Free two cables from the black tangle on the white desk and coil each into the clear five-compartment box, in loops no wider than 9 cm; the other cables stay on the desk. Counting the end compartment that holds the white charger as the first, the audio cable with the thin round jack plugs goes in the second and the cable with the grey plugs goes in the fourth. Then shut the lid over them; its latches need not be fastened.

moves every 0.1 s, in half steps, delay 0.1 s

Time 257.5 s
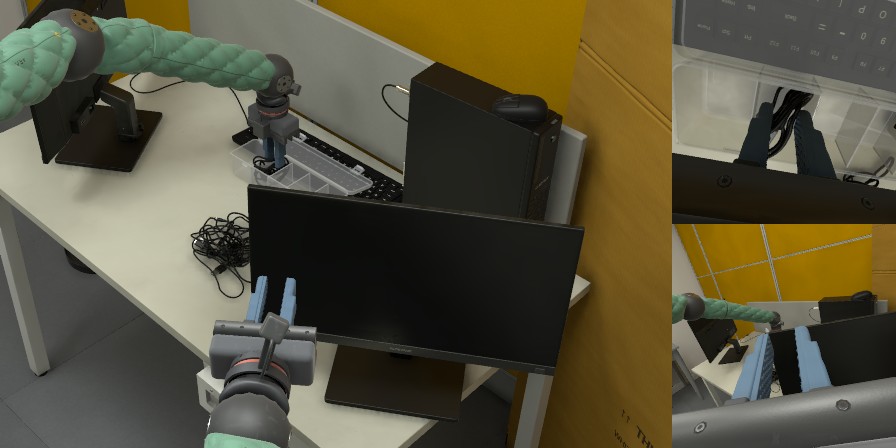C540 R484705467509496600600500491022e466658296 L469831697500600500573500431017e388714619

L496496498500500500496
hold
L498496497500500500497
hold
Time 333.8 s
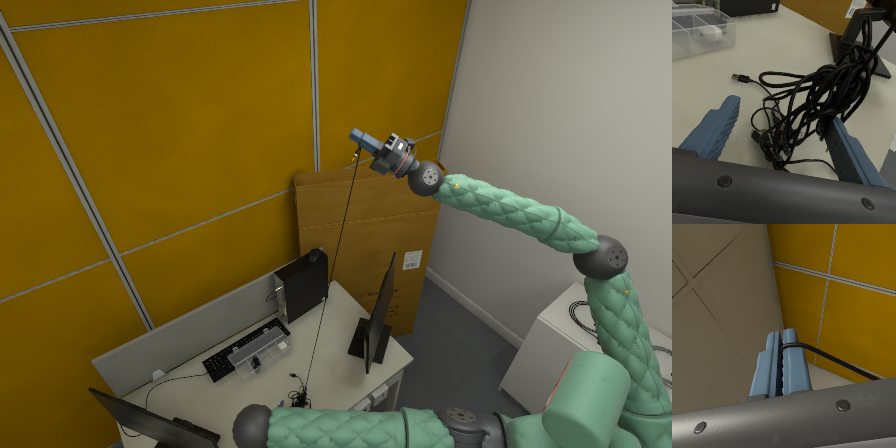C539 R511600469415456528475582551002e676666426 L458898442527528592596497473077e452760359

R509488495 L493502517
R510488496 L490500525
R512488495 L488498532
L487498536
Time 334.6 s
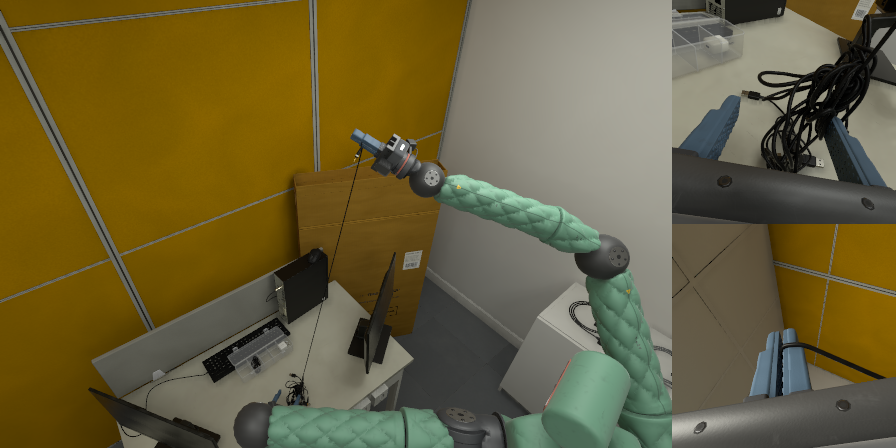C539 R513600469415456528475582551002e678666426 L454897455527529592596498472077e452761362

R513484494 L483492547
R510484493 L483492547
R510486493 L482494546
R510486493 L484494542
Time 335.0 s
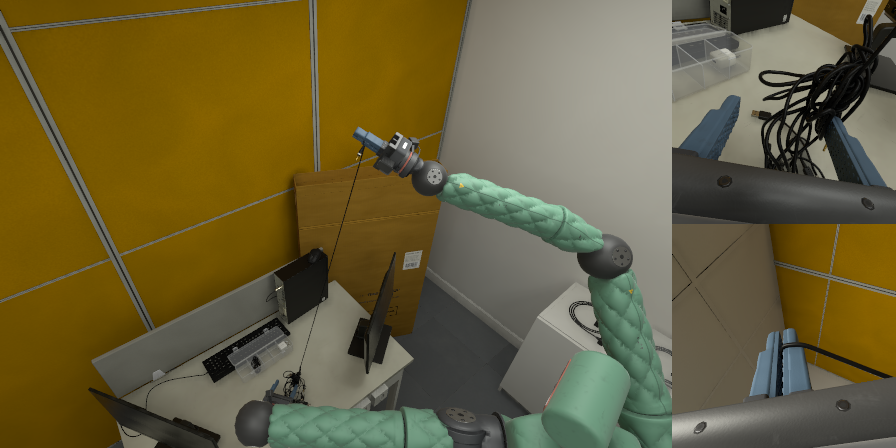C539 R514599468415456528475582551002e679665425 L449895466527529592596498472077e452763365

L487494536
R507484493 L490496528
L492498521
R506486492 L494498514
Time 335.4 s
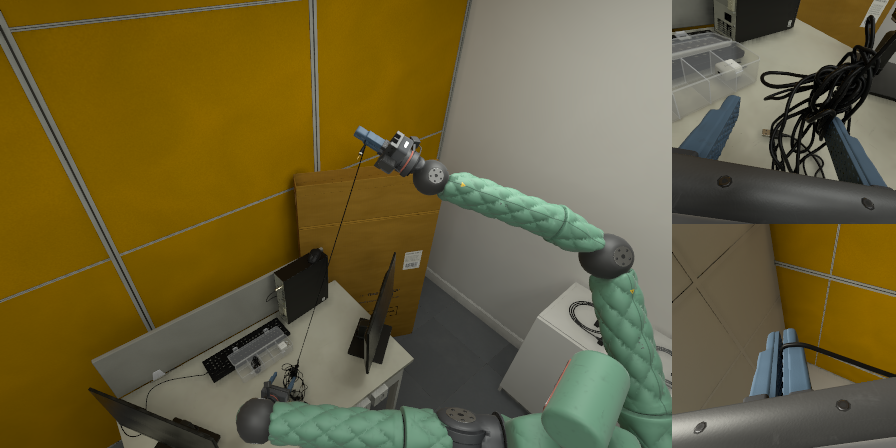C539 R515598468415456528475582551002e679665425 L447894473527529592596498472077e452764367

hold
L500500503
hold
hold
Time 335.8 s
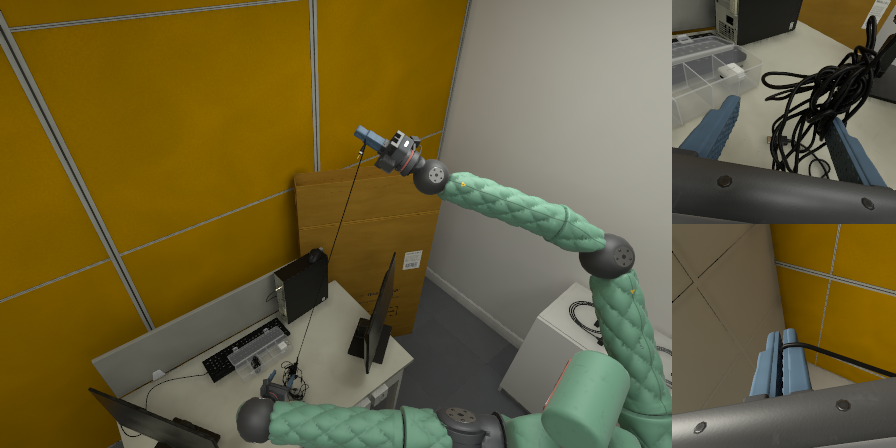C539 R515598468415456528475582551002e679664424 L446893475527529592596498472077e452765367

hold
hold
hold
hold
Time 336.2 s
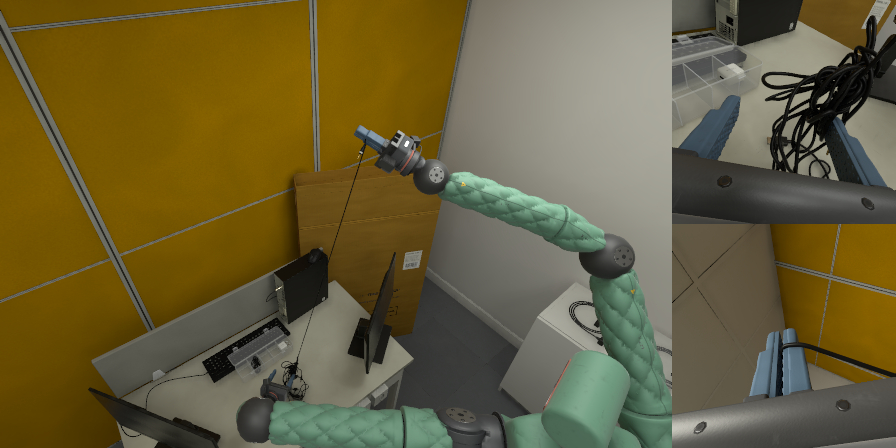C539 R515598468415456528475582551002e680664424 L446893475527529592596498472077e452765367

hold
hold
R507488493
R507484493
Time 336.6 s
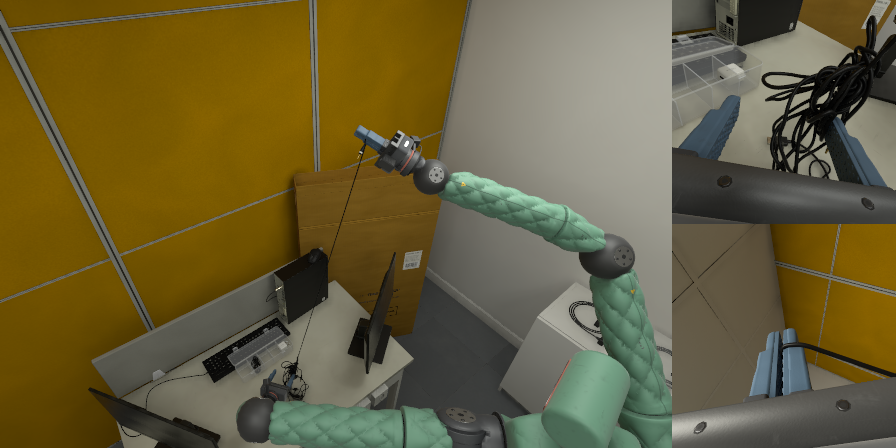C539 R515598468415456528475582551002e680664424 L446893475527529592596498472077e452765367

R510480493
R512478492503500503500
R512474492
R510474493
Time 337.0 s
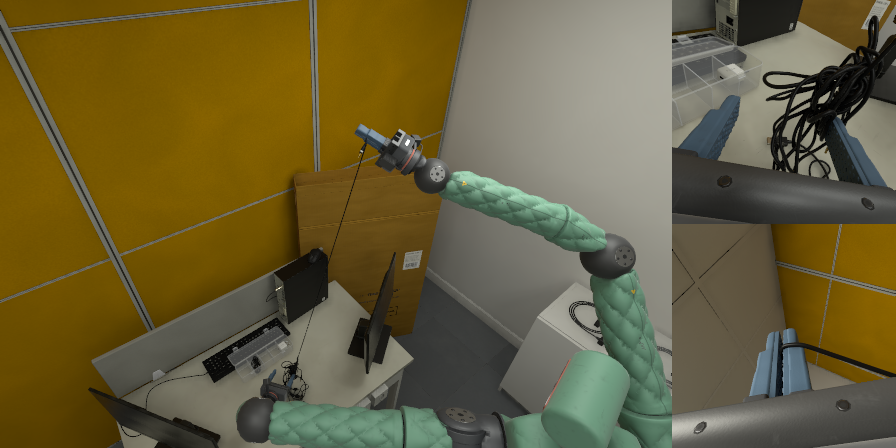C539 R515597468415455528474582551002e680664425 L446893475527529592596498472078e452765367

R512474492504502502500
R513474494
R513472494504502502500
R513470494504500504500
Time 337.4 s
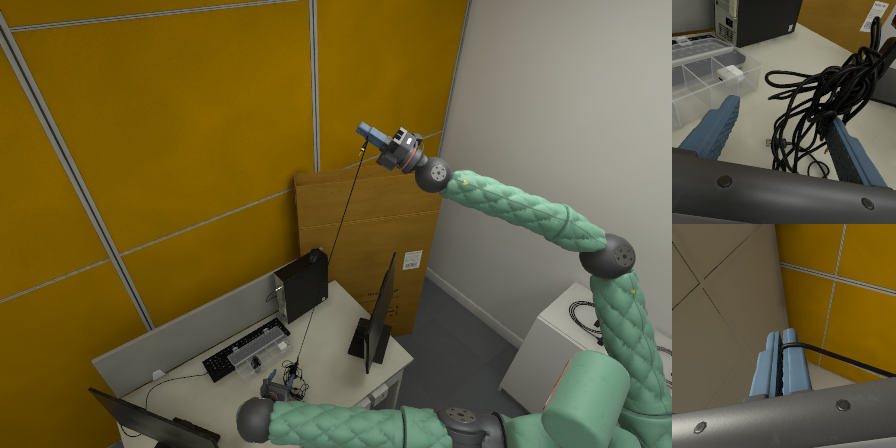C539 R516595467415454528473581552002e680664424 L447893475527528592596497472078e452765367

R513470494
R512472495
R513472494504502502500
R513472491
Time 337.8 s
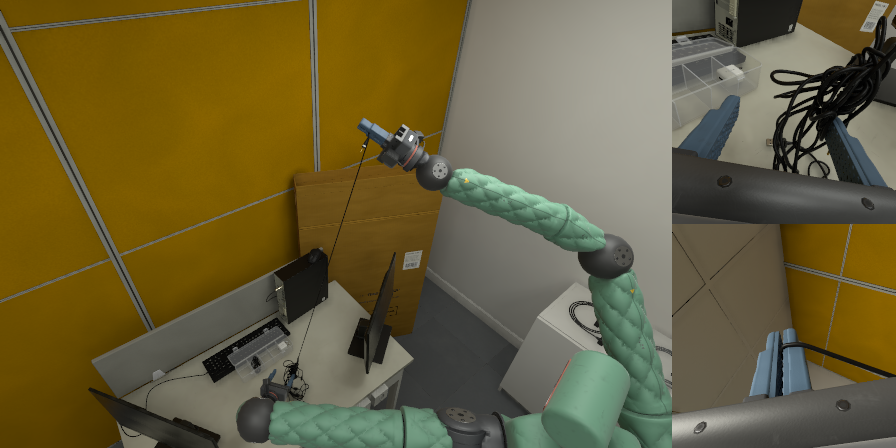C539 R517592467416453527471581552002e679665425 L446893475528529592596497472078e452765367

R512472492
R512472492503500503500
R510470493
R512472495
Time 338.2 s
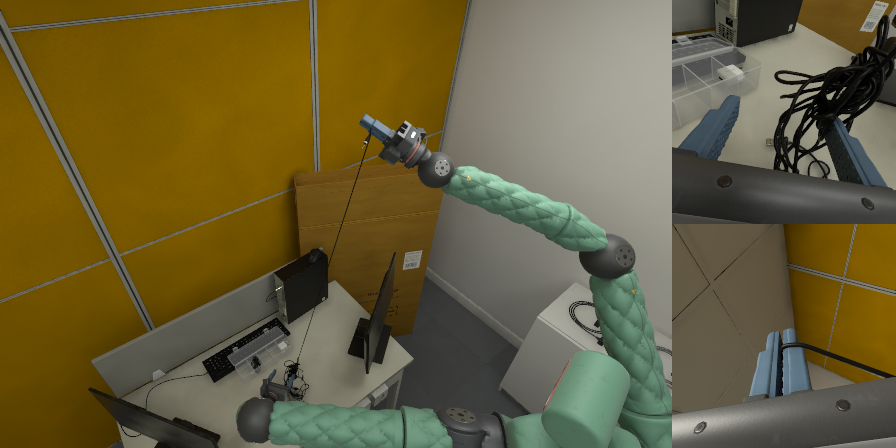C539 R518590466417452527471580552002e679664424 L446893475527529592596497472078e452765367

R513472494504502502500
R515472492506502503500
R513472494
R513472494503500503500
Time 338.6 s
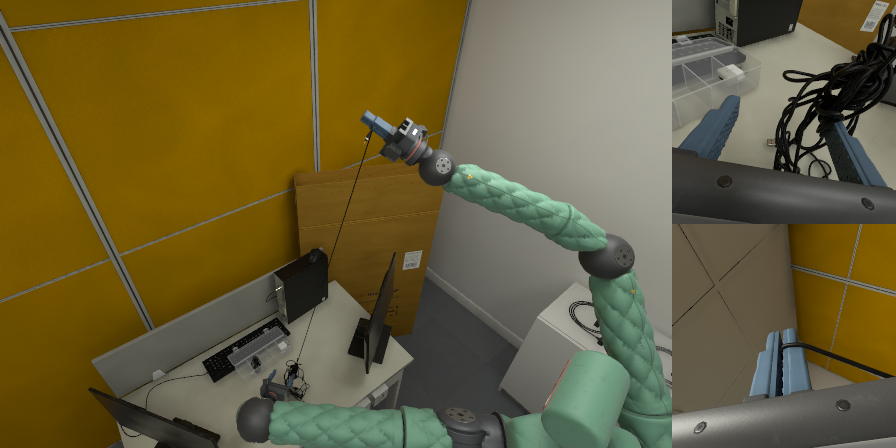C539 R518587466418450527470579553002e679664424 L446893475527529592596497472078e452765367

R512472492503500503500
R512476492
R512476492503502503500
R512474492
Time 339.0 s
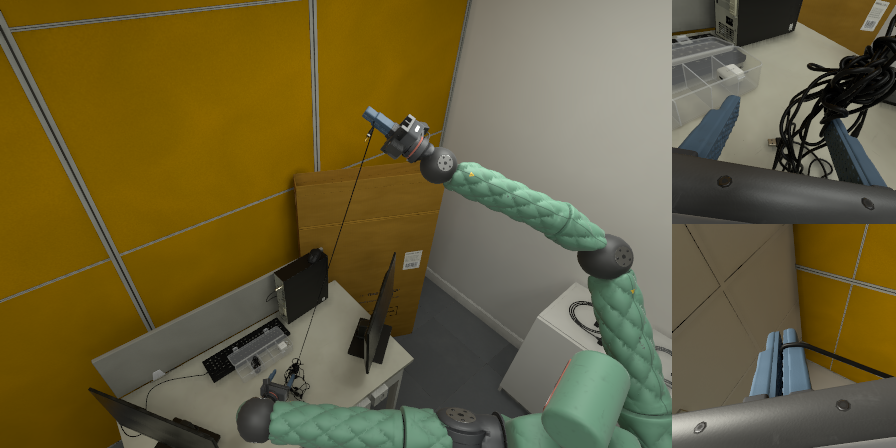C539 R520585466418449527468579553002e679664424 L446893475527529592596498472078e452765367

R512476492504500502500
R512476492504500502500
R512476495
hold
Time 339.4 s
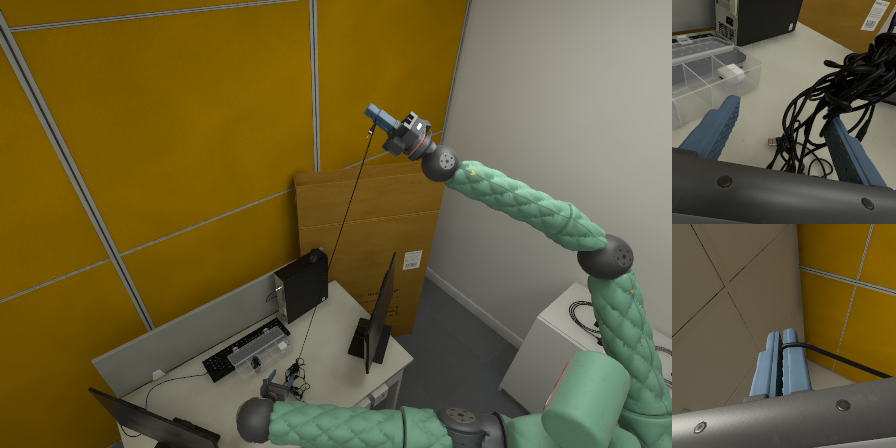C539 R520582466419448527467578554002e678665424 L446893475527529592596498472078e452765367

hold
hold
hold
hold
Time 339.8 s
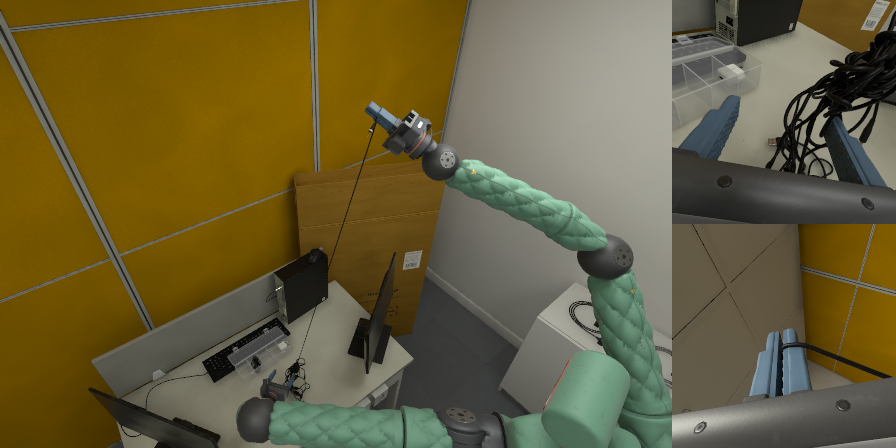C539 R520582466419448527467578554002e678664424 L446893475527529592596498472077e452765367

hold
hold
R510484493
R512482492
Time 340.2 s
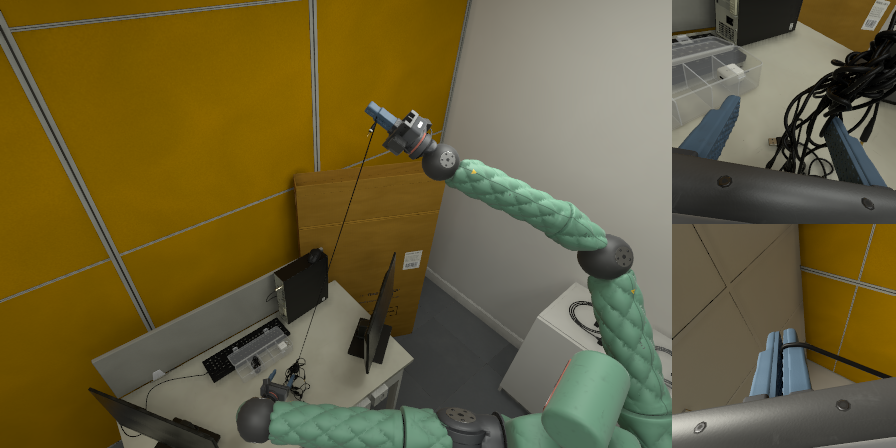C539 R521582466419448526467578554002e678664424 L446893475527529592596498472077e452765367

R515480492503500503500
R516478491
R517480492
R517480492
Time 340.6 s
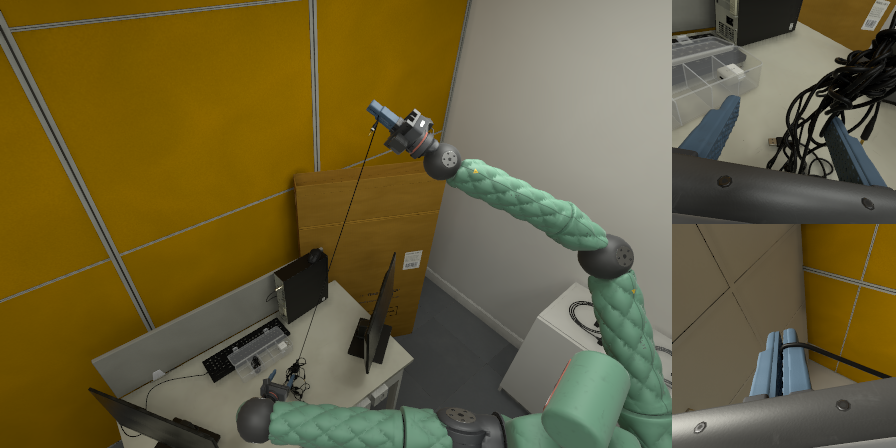C539 R522581465420447526466577554002e679665425 L446893475527529592596498472078e452765367

R517478492
R516480491
R516480491
R515482492
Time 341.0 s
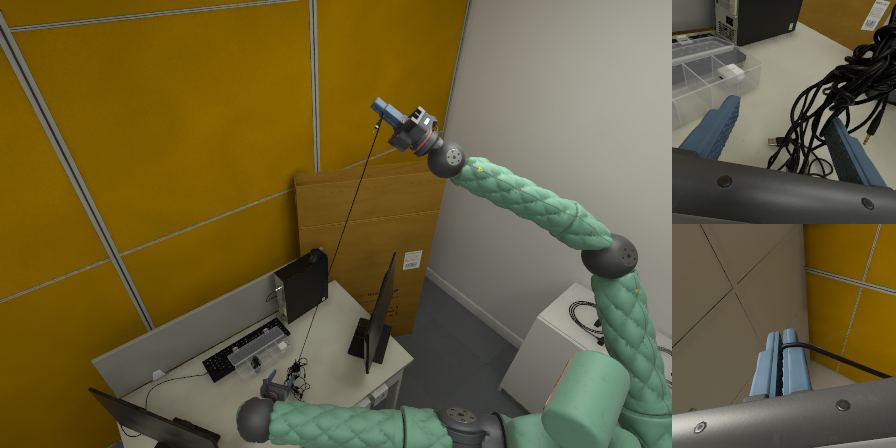C539 R524579465420446526466577554002e681663424 L446893475527529592596498472077e452765367

R515482492
R515480492
R516480491504502502500
R516480491
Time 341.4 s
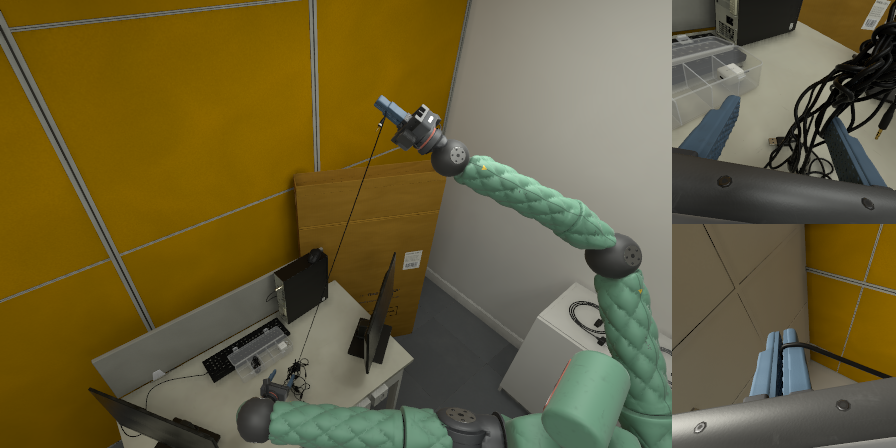C539 R526577464420446526466577554002e683663423 L446893475527529592596498472077e452765367

R516482491
R516482491501500501500
R516482491
R515482492
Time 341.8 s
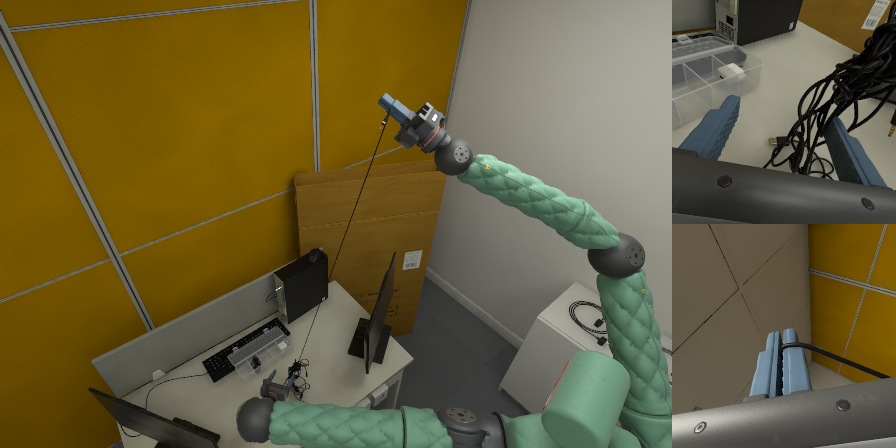C539 R528576464420445526466576555002e684662423 L446893475527529592596498472077e452765367

R515482492
R515482492
R515482492
R515482492
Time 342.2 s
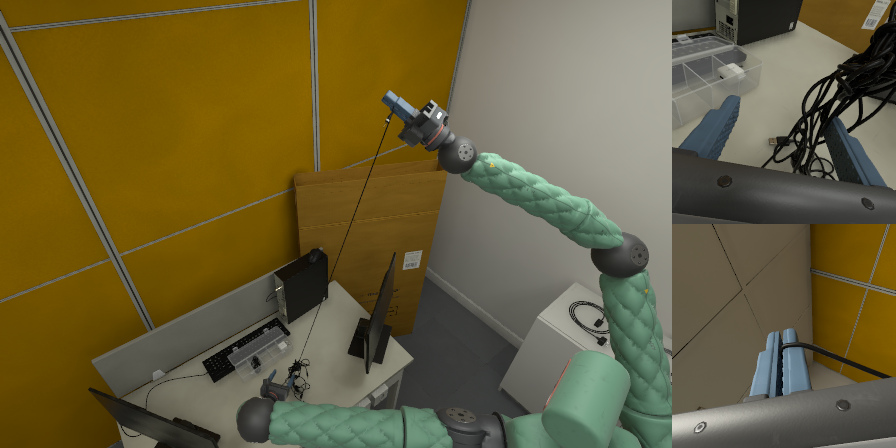C539 R530574463420445526465576554002e685661422 L446893475527529592596498472077e452765367

R516482494
R517482492
R517482492
R517480492503500503500
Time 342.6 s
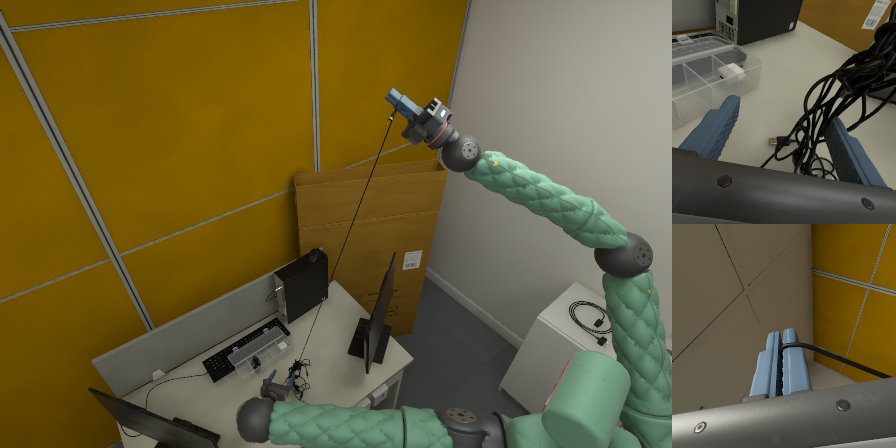C539 R532573463420445526465576554002e687660422 L446893475527529592596498472077e452765367

R516480491
R513482494
R515482492
R516480491
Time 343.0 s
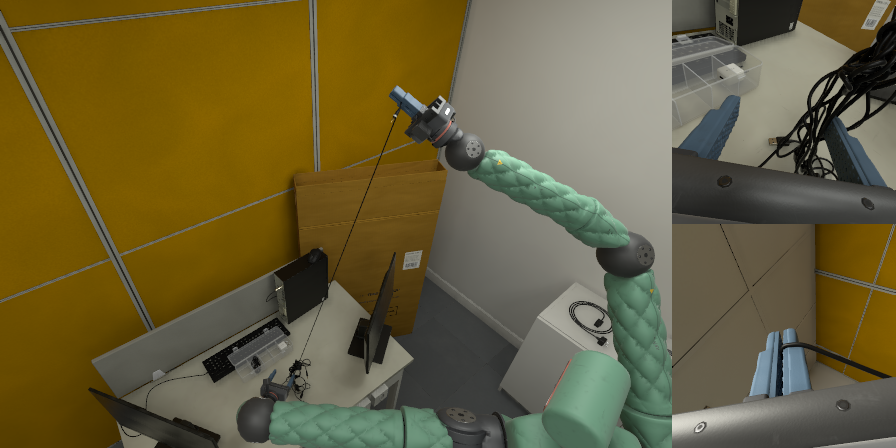C539 R534571462421444526464576554002e688660422 L446893475527529592596498472078e452765367

R516480491
R515482492
hold
hold
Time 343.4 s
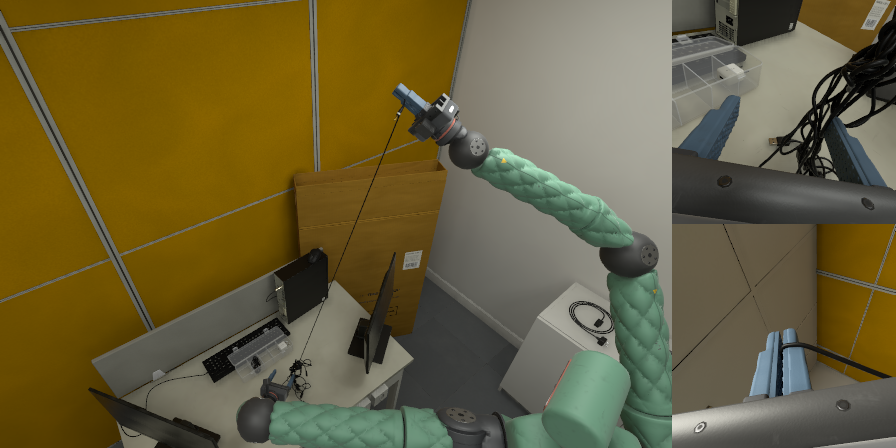C539 R535570462421444526464576554002e689660421 L446893475527529592596498472078e452765367

hold
hold
hold
hold
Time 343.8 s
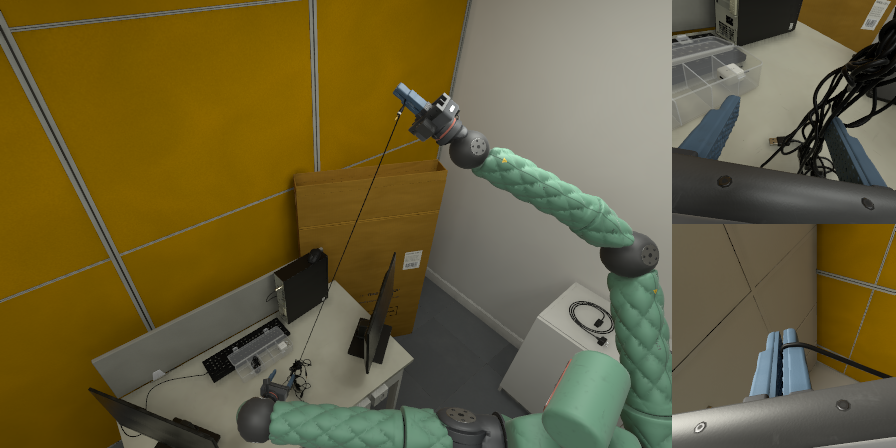C539 R535570462421444526464576554002e689660421 L446893475527529592596498472078e452765367

hold
hold
hold
hold
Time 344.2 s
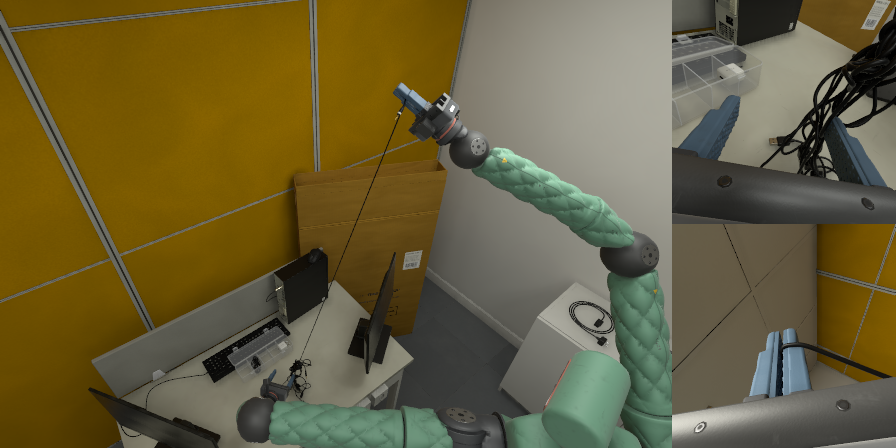C539 R536570462421444526464576554002e690660421 L446893475527529592596498472078e452765367

hold
R507488493
R512486492
R516484491
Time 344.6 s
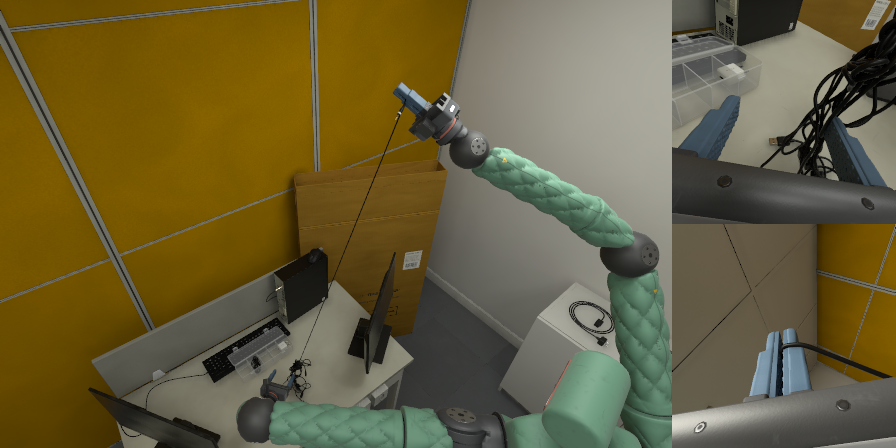C539 R536570462421444526464576554002e690660421 L446893475527529592596498472078e452765367

R517482492
R520482493
R520482493
R517480492504502502500e483506502
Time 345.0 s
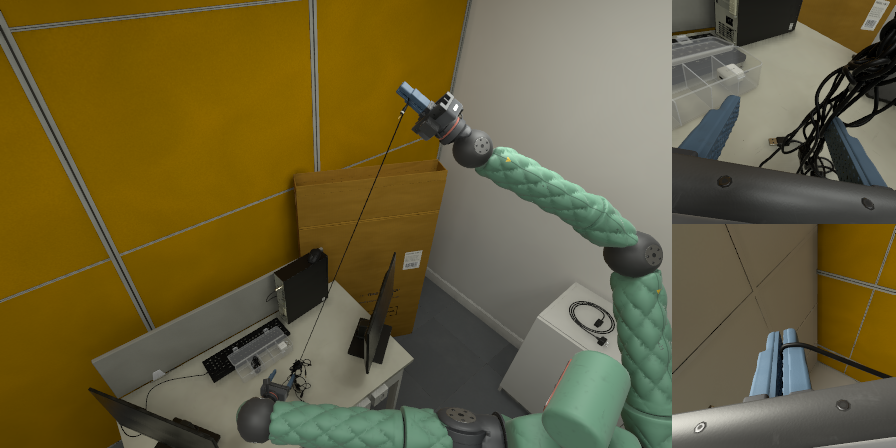C539 R538569461421444526464576554002e692659421 L447893475527529592596498472078e452765367

R517480492e482504500
R516480491
R516480491
R519480491
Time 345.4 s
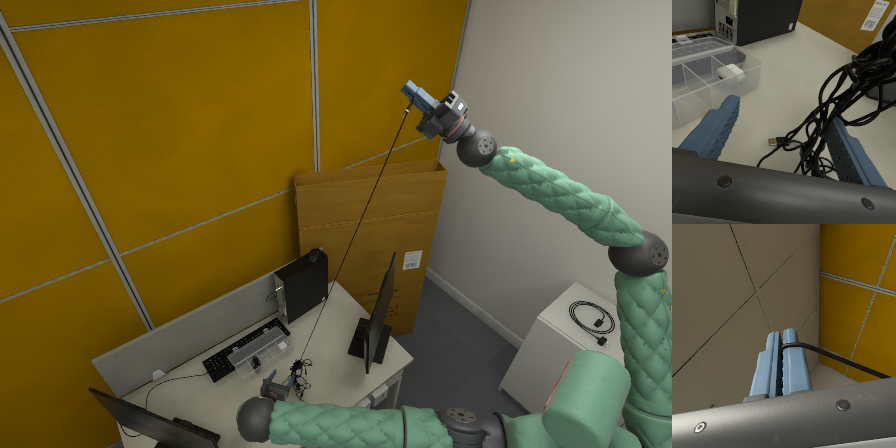C539 R540568461421444526464575555002e694658420 L447893475527529592596498472078e452765367

R520480493
R520480493
R519480494
R517482492
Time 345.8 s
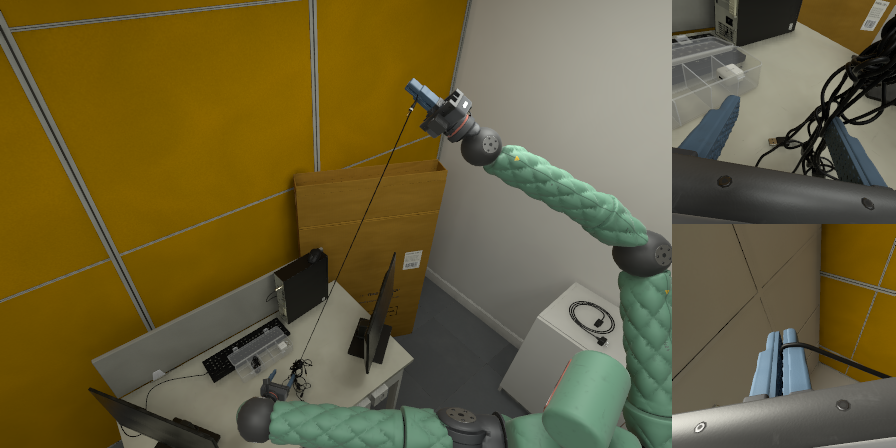C539 R543566461422444526464575555002e696657419 L446893475527529592596498472078e452765367

R517484492
R517484492
R516484491
R516484491
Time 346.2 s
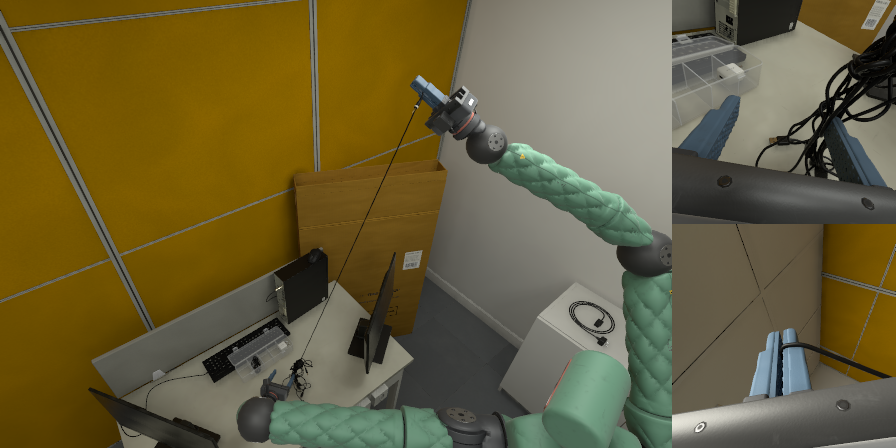C539 R545565460422444526464575555002e698656418 L447893475527529592596498472078e452765367

R517484492
R519484494501500501500
R519484494
R519484494
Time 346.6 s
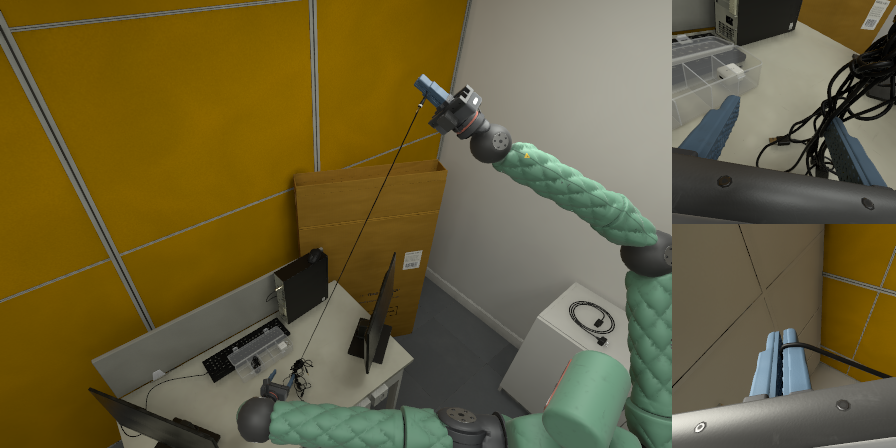C539 R547564460422443526464575555002e699656418 L447893475527529592596498472078e452765367

R517482492
R519482491
R517482492
R517482492
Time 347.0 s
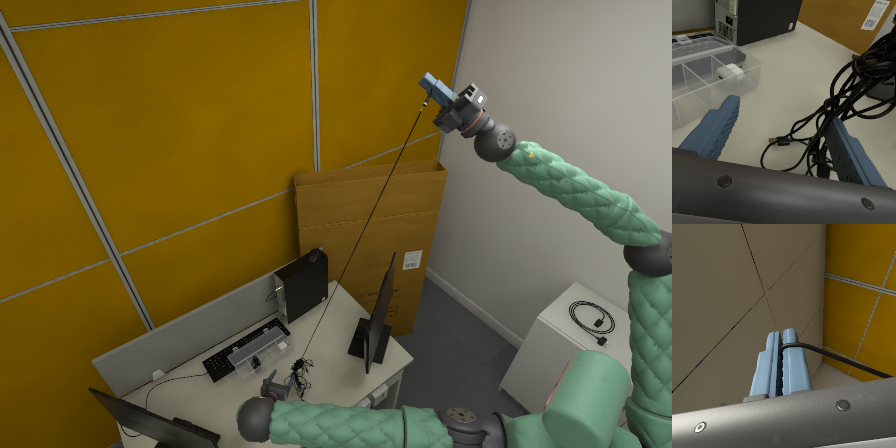C539 R549563460422443526463575555002e702655418 L447893475527529592596498472078e452765367

R517482492
R519482491
R519482491
R517482492
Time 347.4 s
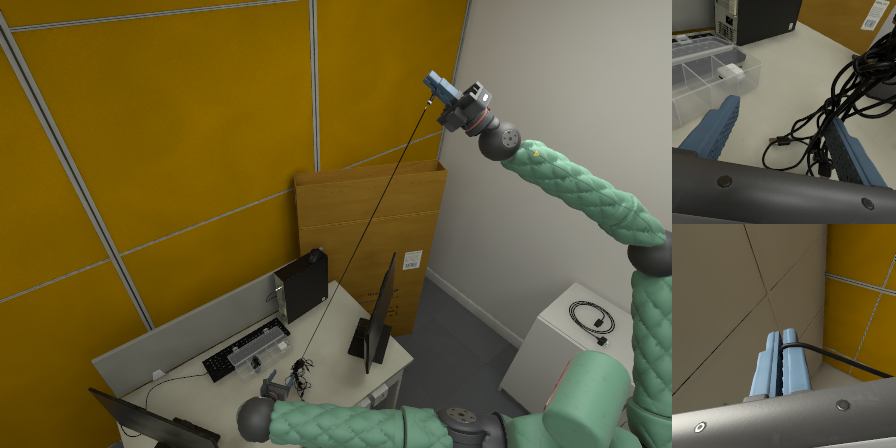C539 R551562459422443526463575555002e703655417 L447893475527529592596498472078e452765367

R517482492
R519480491504502502500
R519480491 L499504499
R519480491
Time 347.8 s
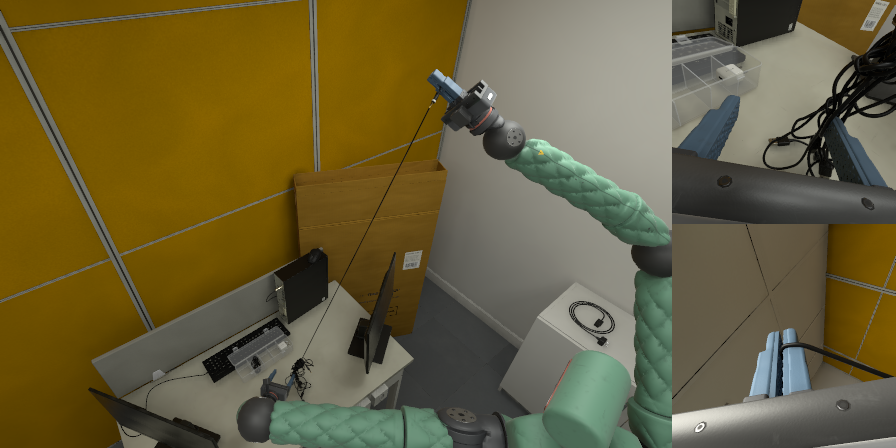C539 R554561459422443526463575555002e705655417 L447893475527529592596497472078e452765367

R517482492
hold
hold
hold
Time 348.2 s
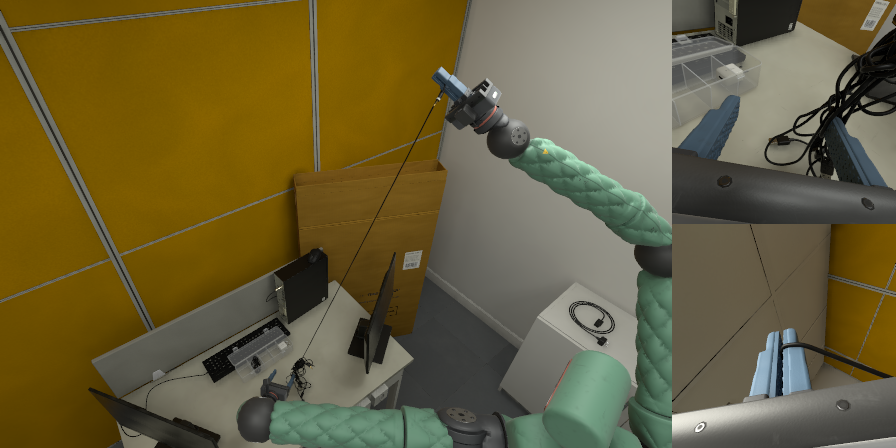C539 R555560459422443526463575555002e706654416 L447893475527529592596498472078e452765367

hold
hold
hold
hold
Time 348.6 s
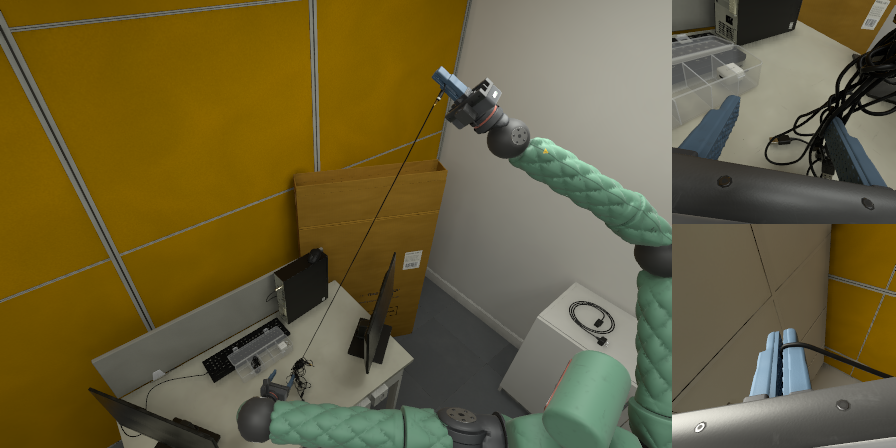C539 R555560459422443526463575555002e706654416 L447894475527529592596498472078e452765367

hold
R509488492
R512488492
R515488492
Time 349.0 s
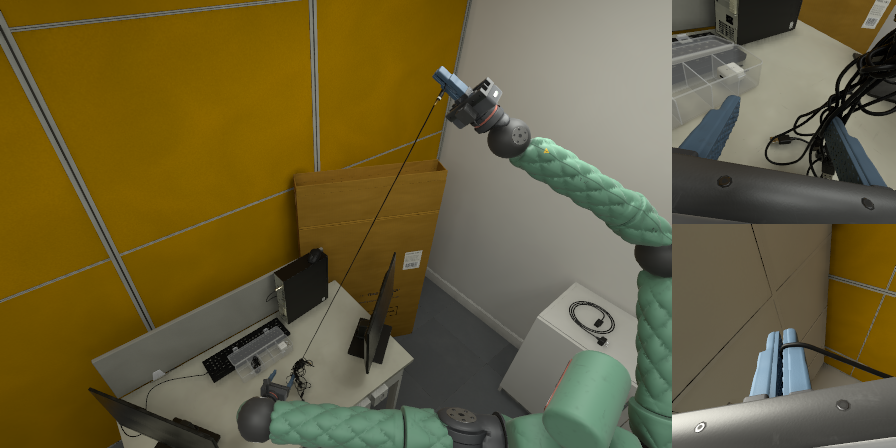C539 R556560458422442526463575556002e706654416 L446894475527530592596498472077e452765367

R517486492
R517484492
R519488491
R517488492
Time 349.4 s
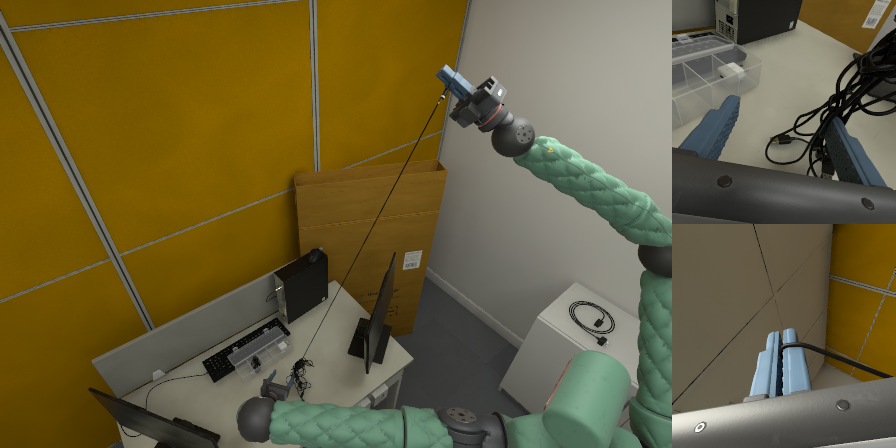C539 R558559458422442526463575555002e708654415 L447894475527530592596498472077e452765367

R517486492
R516486491
R516486491
R517484492
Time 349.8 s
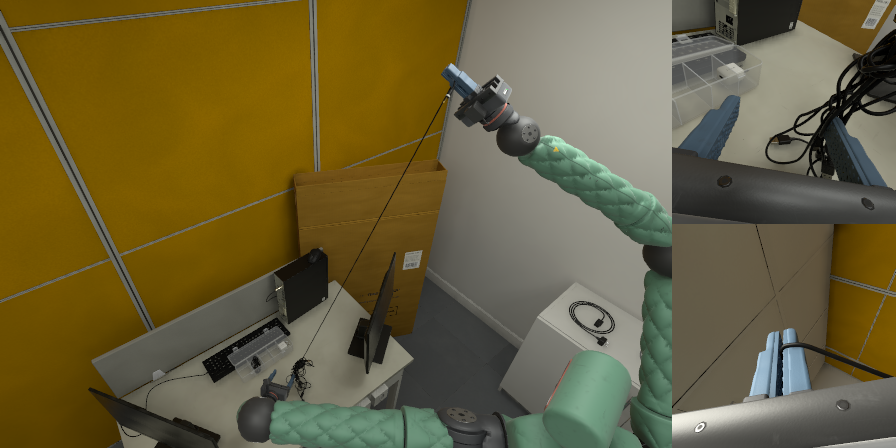C539 R560558457422442526463575555002e710653415 L447893475527529592596498472078e452765367

R517482492
R519482491
R520482493
R520482493504500502500
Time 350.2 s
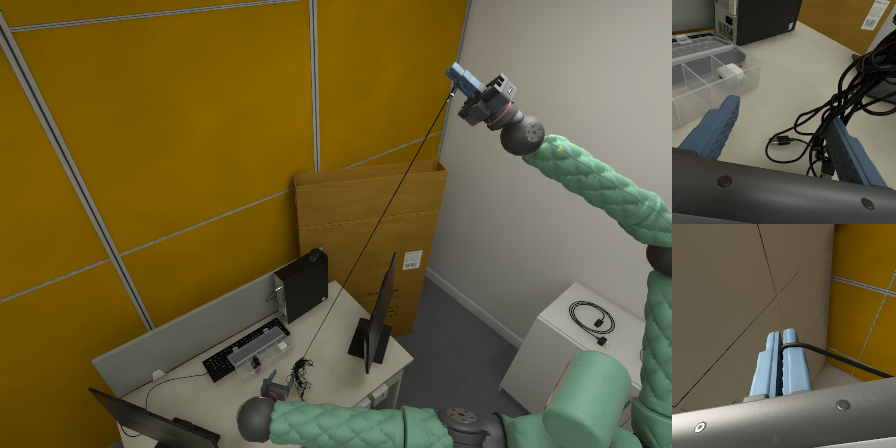C539 R562557457422443526463575555002e712653414 L447893475527529592596498472078e452765367

R519482491
R519482494
R517482492
R519480491
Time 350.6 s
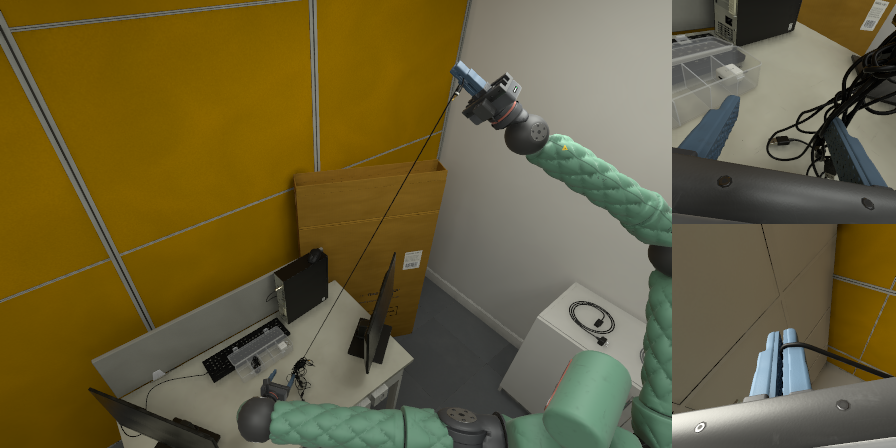C539 R564556457423442525462574555002e714653415 L447893475528529592596497472078e452765367

R520480490
R522480491
R520480493
R520478493
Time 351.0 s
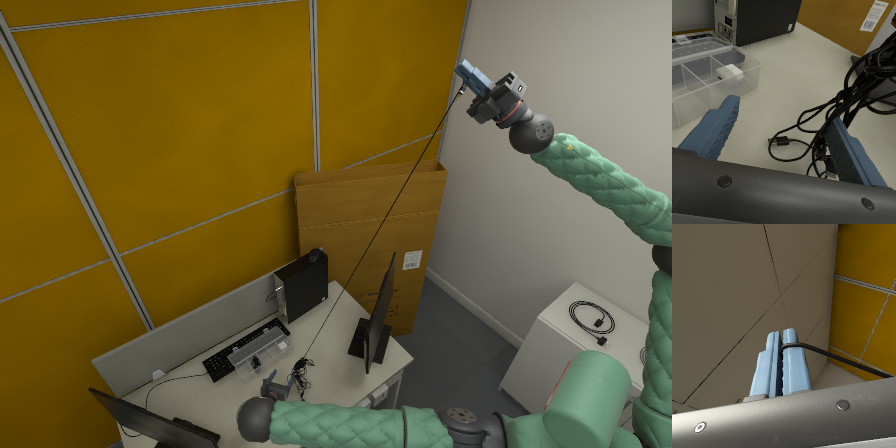C539 R566556456422442525462574555002e715653414 L447893475528529592596497472078e452765367

R520478493
R520478493
R522478491503502503500
R523478490
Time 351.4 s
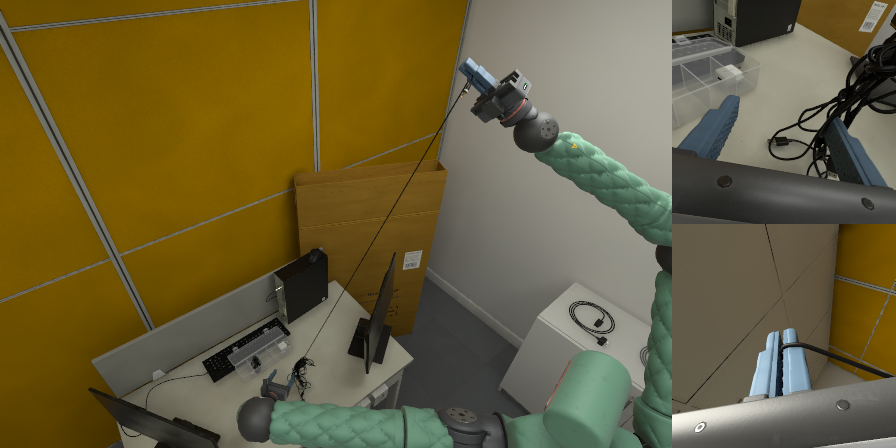C539 R568555456422442525462574555002e716652413 L447893475528528592596497472078e452765367

R522480491
R519480491
R515482492
R512484492
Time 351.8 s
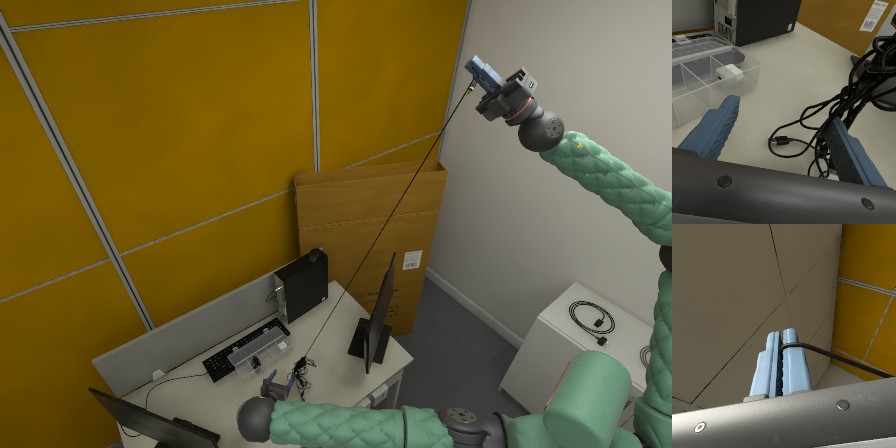C539 R571553455423441525462574555002e718652413 L447893475528529592596497472078e452765368

R510484493
hold
hold
hold
R512484492
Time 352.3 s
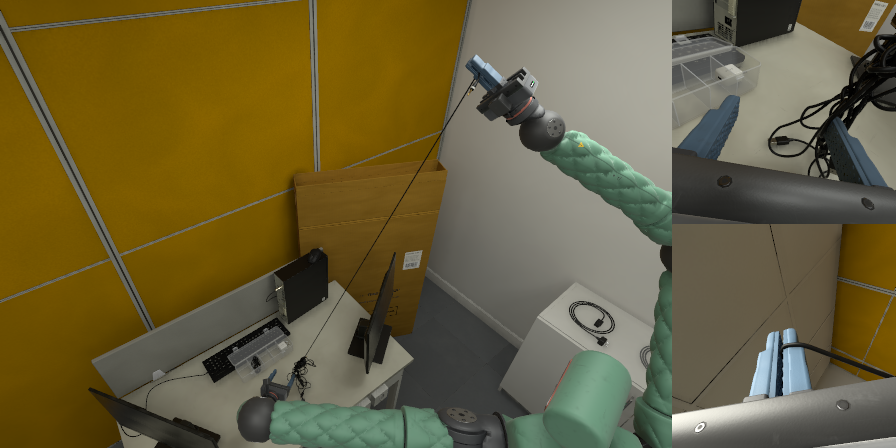C539 R571553455423441525462574555002e718652413 L447893475528529592596497472078e452765368

R516482491
R519480491
R522480491
R522480491
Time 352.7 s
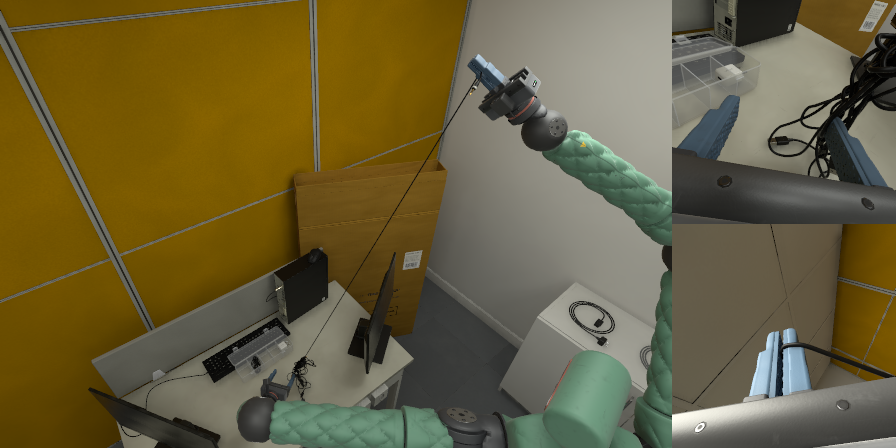C539 R572553455423441525462574555002e719652412 L447893475528529592596497472078e452765367

R523478490
R520478490
R520478490
R520478490
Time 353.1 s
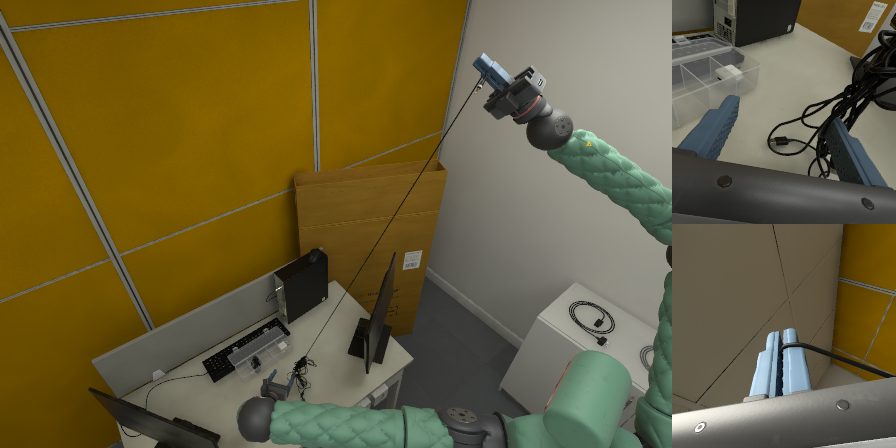C539 R574552455423441525462574555002e721652411 L447893475528528592596497472079e452765367

R523478490
R523476490
R523476490
R525476491
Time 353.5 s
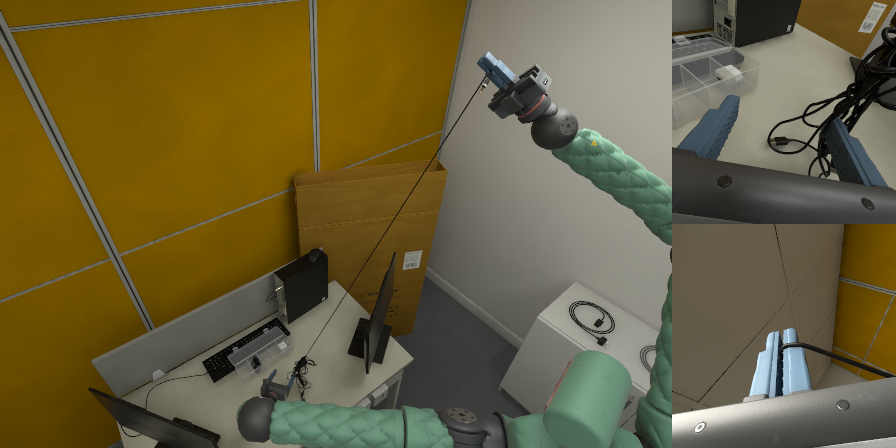C539 R576551454423441525462574555002e723651411 L447893475528528592596497472079e452765367

R525476491
R525476491
R522478491
R517482492
